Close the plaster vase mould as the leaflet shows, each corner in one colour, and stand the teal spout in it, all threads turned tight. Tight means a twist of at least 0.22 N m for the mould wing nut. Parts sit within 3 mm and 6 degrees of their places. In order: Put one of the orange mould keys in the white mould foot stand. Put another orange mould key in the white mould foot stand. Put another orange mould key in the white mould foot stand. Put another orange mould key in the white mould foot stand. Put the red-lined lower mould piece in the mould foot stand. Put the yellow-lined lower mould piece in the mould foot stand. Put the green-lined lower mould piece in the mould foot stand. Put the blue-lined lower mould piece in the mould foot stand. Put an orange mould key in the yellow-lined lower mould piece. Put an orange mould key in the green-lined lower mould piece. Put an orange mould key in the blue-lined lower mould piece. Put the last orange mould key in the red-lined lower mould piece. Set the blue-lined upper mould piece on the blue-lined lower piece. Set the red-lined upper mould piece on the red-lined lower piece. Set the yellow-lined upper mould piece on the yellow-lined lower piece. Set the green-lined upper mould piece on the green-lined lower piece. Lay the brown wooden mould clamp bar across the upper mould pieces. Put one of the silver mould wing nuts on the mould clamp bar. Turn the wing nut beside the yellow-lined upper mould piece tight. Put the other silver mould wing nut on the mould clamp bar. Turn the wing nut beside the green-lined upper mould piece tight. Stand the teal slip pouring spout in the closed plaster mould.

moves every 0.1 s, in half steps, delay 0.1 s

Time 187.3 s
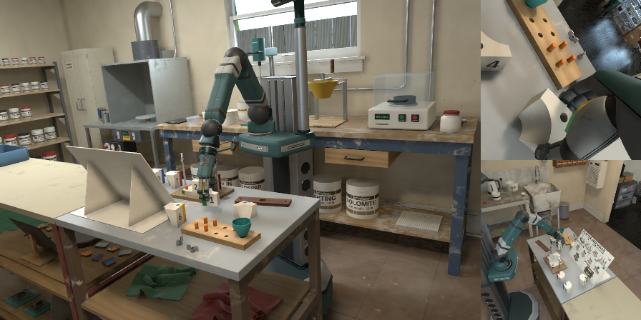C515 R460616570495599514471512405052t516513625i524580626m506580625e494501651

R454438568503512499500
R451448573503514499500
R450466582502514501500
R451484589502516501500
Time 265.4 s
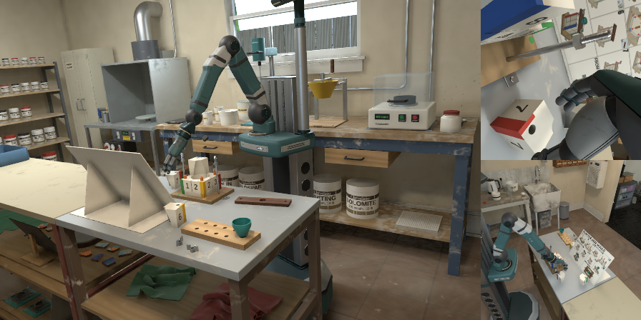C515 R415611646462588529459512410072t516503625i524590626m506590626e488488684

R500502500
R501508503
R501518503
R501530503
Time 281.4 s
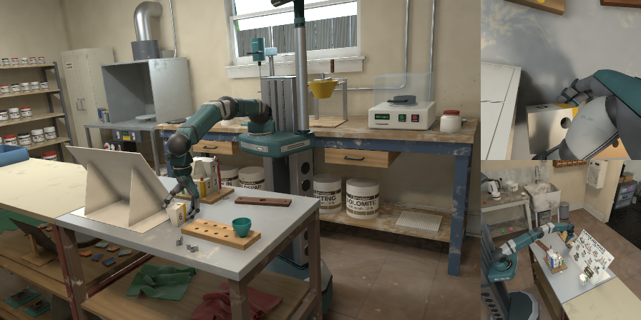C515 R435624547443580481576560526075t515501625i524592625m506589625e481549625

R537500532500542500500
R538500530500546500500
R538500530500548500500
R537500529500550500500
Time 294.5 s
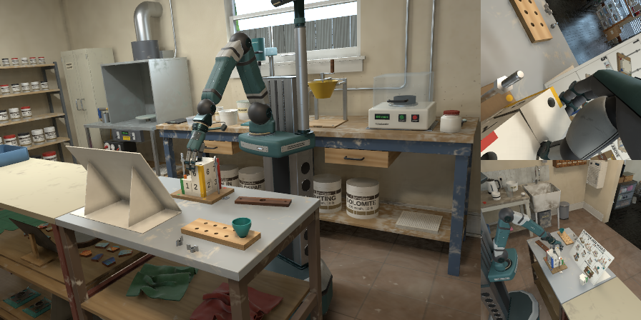C515 R446601605483598513465507407049t516515624i524580625m506577625e500486678

R499488502
R499466502
R497460501
R497470501
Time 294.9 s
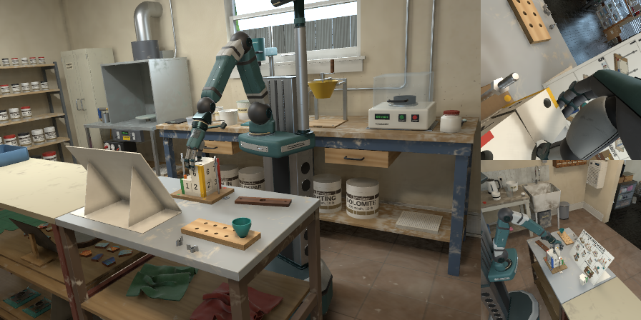C515 R446597605483598514465507407049t515515624i524579625m506579625e502485680

R483482502501500503500
R464490508502500505500
R439502512502500508500t500498500i500501500m500502500
R413512516502500513500
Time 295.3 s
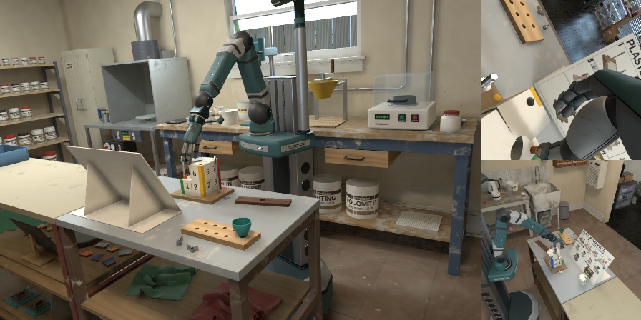C515 R442593606481597514465507407049t515515624i524579625m506579625e502485681

R398518520503500515500t500496500i500503500m500504500
R394520519505498516500i500503500
R393520521505498516500t500496500i500504500m500504500
R392520523507498517500
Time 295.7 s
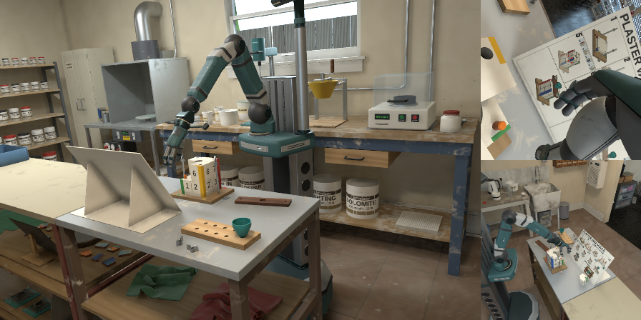C515 R424595609473595516464506407054t515512624i524581625m506582625e493488677

R395522529507498517500t500496500i500504500m500504500
R397524537508498518500
R403524547510496519500t500496500i500504500m500504500
R409526558512496520500
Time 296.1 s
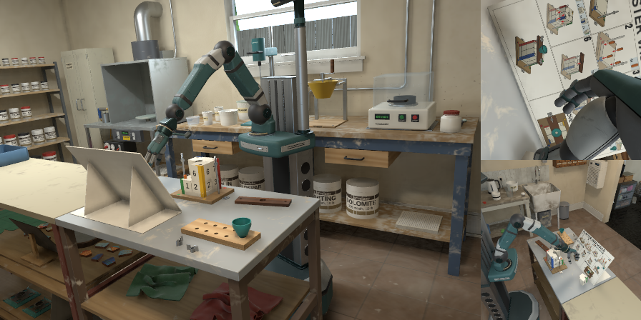C515 R398601615460589521465507407064t515508624i524586625m506586625e481494673

R410526560512496520500t500496500i500503500m500503500
R408526557512494520500
R423528545512496516500
R445528529508496511500i500501500
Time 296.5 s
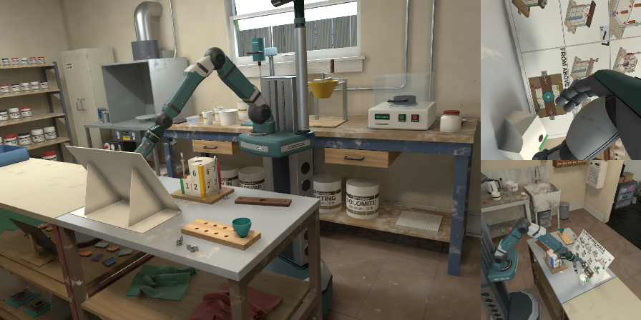C515 R381605626449582526467510406070t515504624i524589625m507590625e470501674

R468522517505498507500
hold
hold
hold
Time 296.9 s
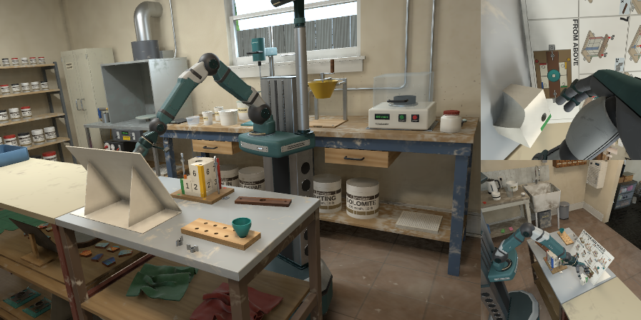C515 R370611631443577530468513406072t515503624i524590625m507590625e465505673

hold
R498520499
R500542500
R500550500
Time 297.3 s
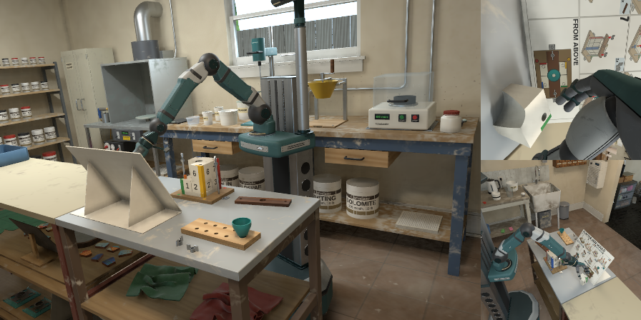C515 R370612631443577530468512406072t515503624i524590625m507590625e464506673

R500542500
R501524498
R501508498
hold
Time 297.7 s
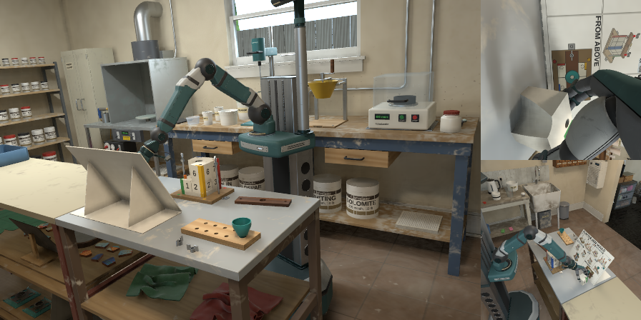C515 R370621631443577530468512406072t515503624i524590625m507590625e460510671

Rt500506500i500495500m500495500
hold
Rt500506500i500495500m500495500
Rt500505500i500495500m500495500
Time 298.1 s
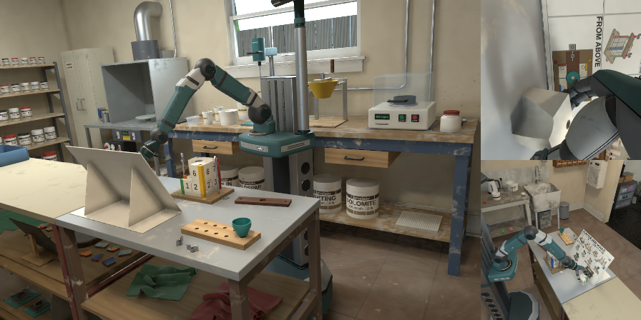C515 R370621631443577529468512406065t515507624i524586625m506587625e460510671

Rt500505500i500495500m500495500
Rt500505500i500495500m500495500
Rt500499500i499500500m500495500
Rt500503500i500499500m500499500
Rt500506500i500498500
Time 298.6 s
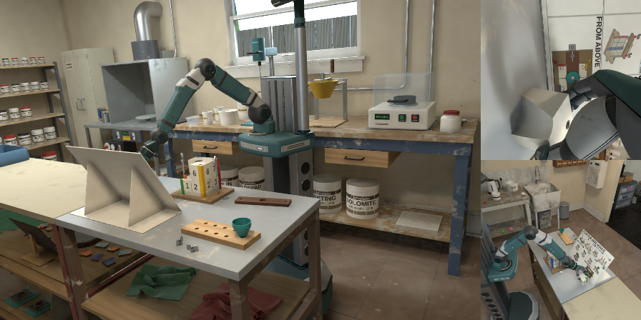C515 R370621631443577529468512406056t515511624i524582625m506581625e460510671

hold
Rt500506500i500497500m500498500
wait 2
R498500499498504495500
R497498501495510488500
R495498502492516482500
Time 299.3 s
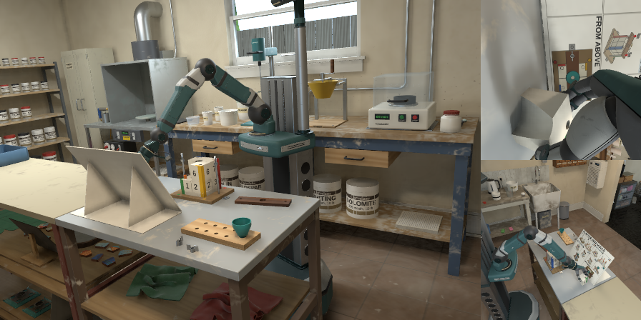C515 R370621631445578530467512406055t515512624i524582626m506581626e460510671

R495498502490522476500
R495498502488528473500
R495496502485534473500
R494498503484536475500
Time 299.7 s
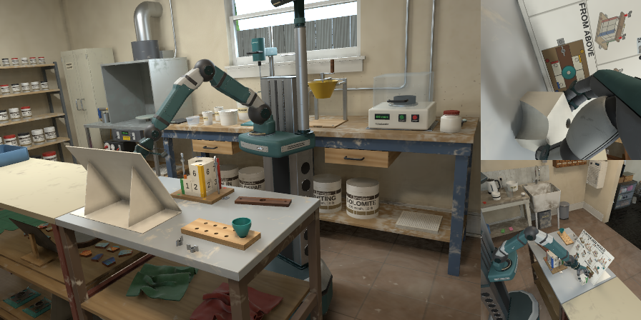C515 R370621632463588531454512412055t514512624i524582626m506581626e459511671

R494498503483538477500
R495498504482538479500
R495498504483538481500
R497500505484536484500
